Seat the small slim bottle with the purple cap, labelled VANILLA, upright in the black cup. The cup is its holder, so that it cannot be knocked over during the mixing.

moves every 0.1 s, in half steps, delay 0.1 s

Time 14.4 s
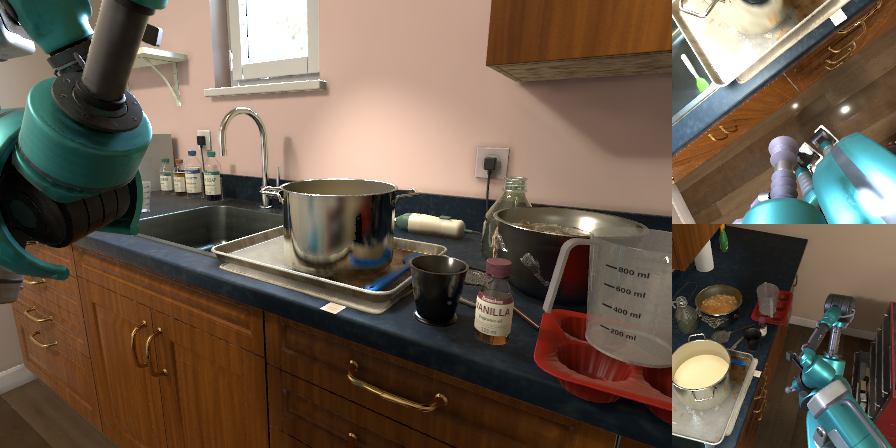C514 R428504392535587535555511417040e467461332

hold
R501498502
R505494508501498502500
R513484520502498506500e506506498
R525474531501496509500e508508495
R540464543502496511500e513512494
R562458552505496511500e518516495
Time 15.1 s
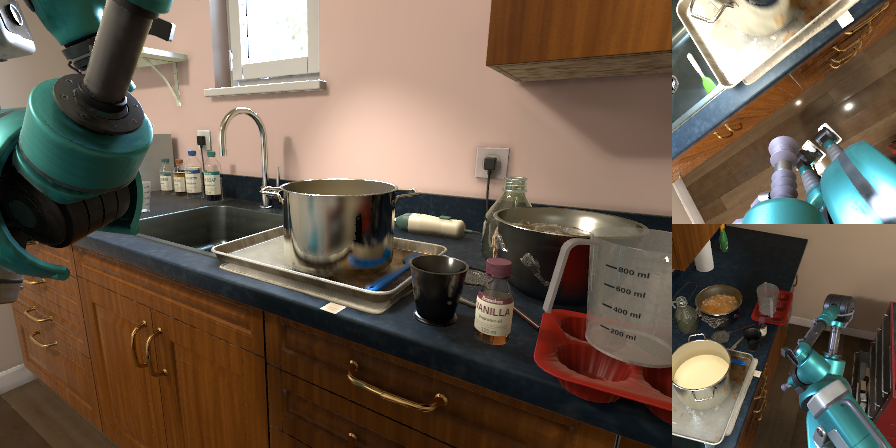C514 R431500396531588536556514418040e468462331

R586458556505496511500e522522493
R612462556507496510500e523524492
R641472552505500508500e526528493
R668486539505502504500e526530493
R689506520500504500500e525534491
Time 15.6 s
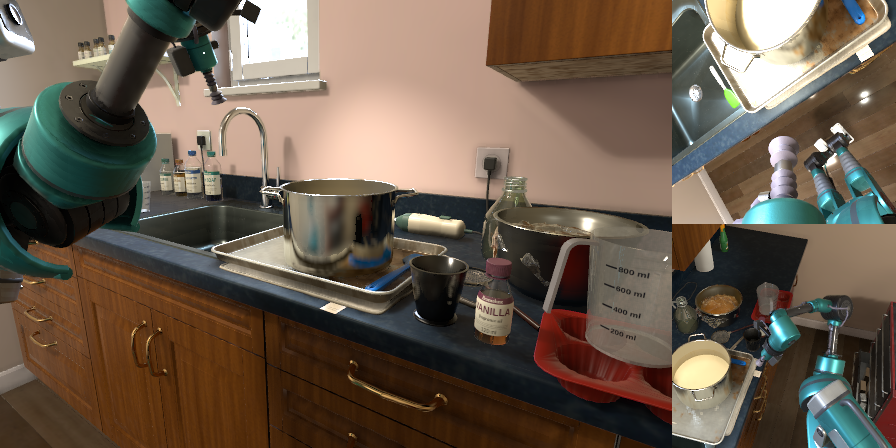C514 R458490411520589540556523421040e474468330

R703528497496506498500e525534491
R706550472491506494500e525536491
R699568447486508493500e523536492
R684584427480508491500e522534493
R661590410476504492500e517532494
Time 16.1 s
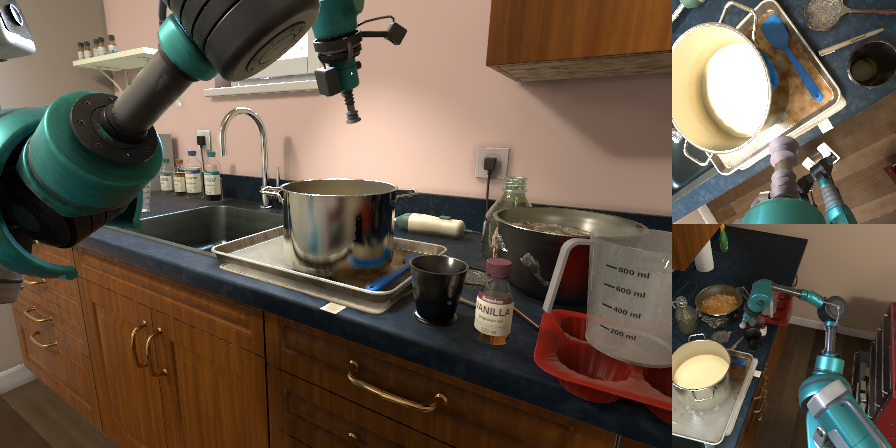C514 R511500408522591534553518417040e482478328

R634588402474502493500e515530493
R608582402473502496500e514528496
R582570409475502497500e509520496
R558556424479500497500
R538538445484500498500
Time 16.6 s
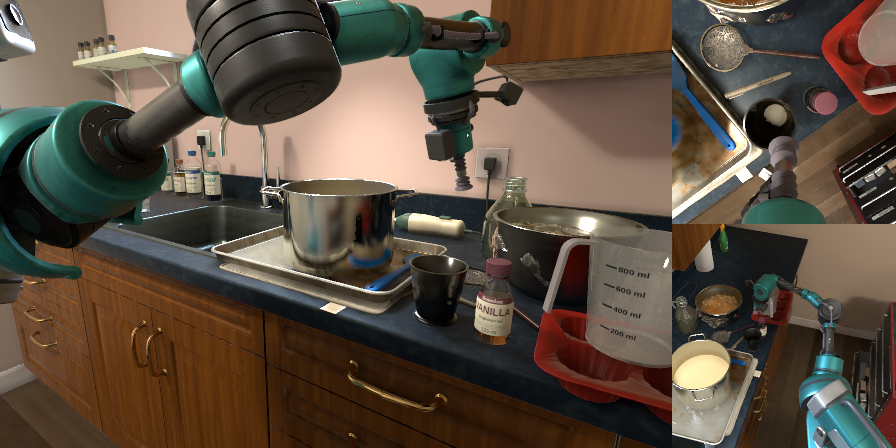C514 R546523383526596512551496414040e486487327

R520522468490500499500
hold
R502502499
hold
hold
R509516499497500514460
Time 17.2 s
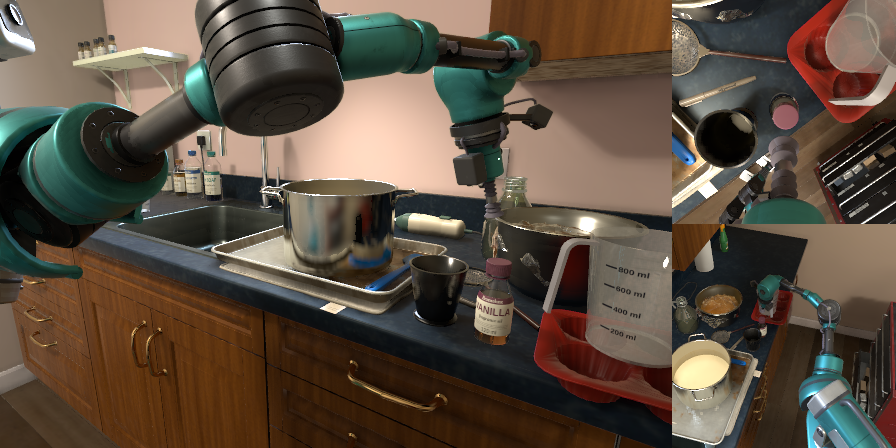C514 R552528375527596504552489415040e487488327

R518534498496500527500
R516544499495500529500
R508544497496500527500
R502540499499500520500
R502536499499500513500
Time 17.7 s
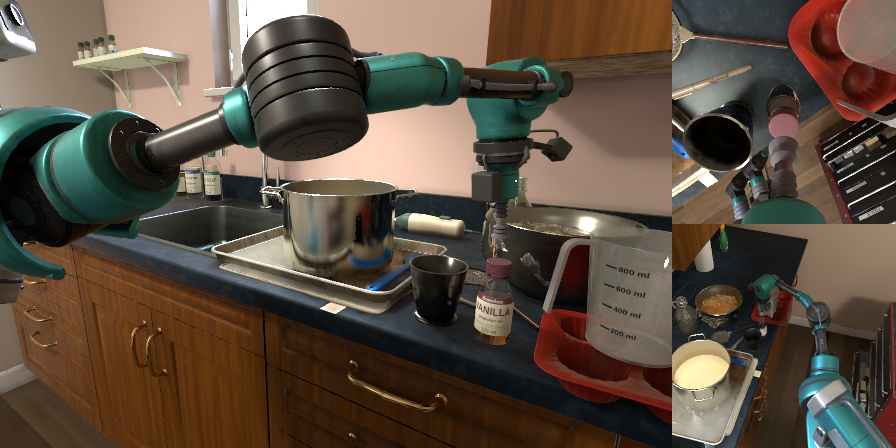C514 R554537374507600501553497415000e493495335

R500530500498500508500
R500524500
R500520500
R500514500
hold
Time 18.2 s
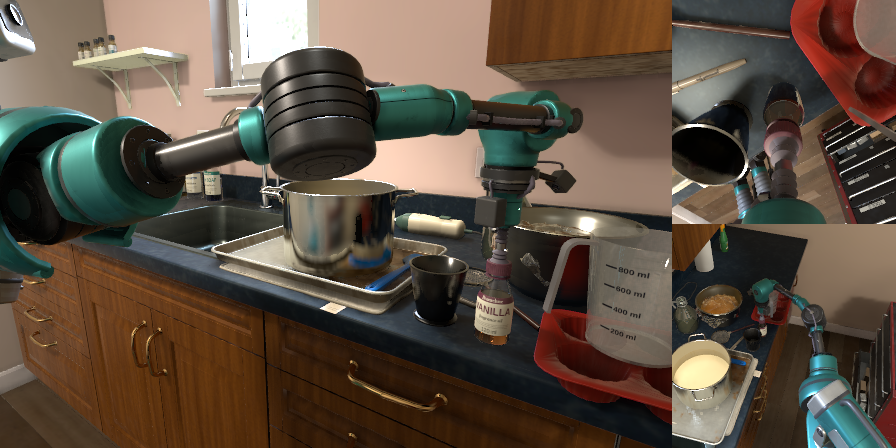C514 R555544374500600500553500415000e495499338

hold
R501496502
R498482501
R497460499
R494444499
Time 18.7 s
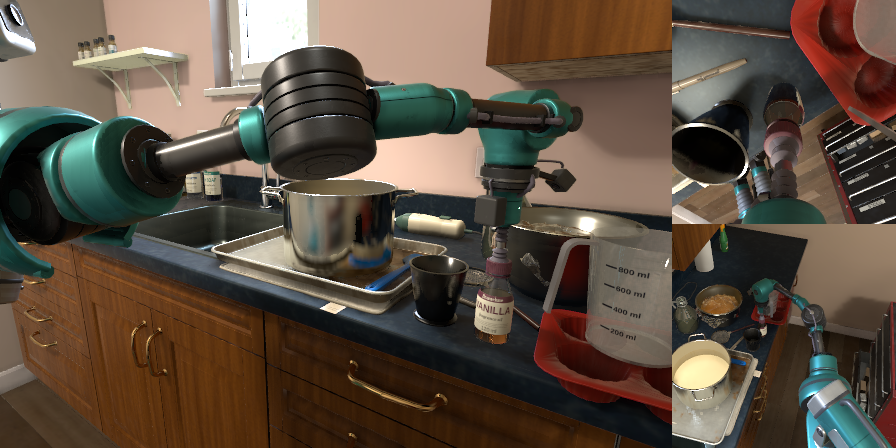C514 R554543374500600500553500415000e495498338

R491432501
R491420504
R483418511
R475426521
R463450538
